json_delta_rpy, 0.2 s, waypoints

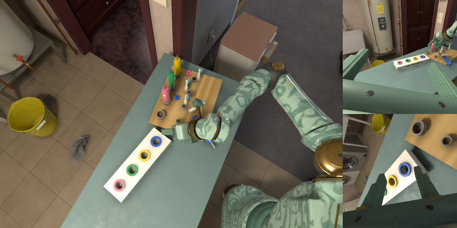R 537 -325 1004, 66 -12 -74, -71 -43 -56, 51. L 427 233 1208, 60 -79 -7, -78 -57 -28, 110. Base. Camera 487 -94 1781, 7 -35 -93, -99 -11 -3

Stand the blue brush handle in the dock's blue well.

{"right": {"position": {"x": -7.8, "y": -2.7, "z": -3.2}, "rotation": {"roll": 5.9, "pitch": 1.3, "yaw": -7.4}}, "left": {"position": {"x": -0.1, "y": 0.1, "z": 0.0}}, "base": {"forward": -0.1, "left": 0.0, "turn_left": 0.0}}
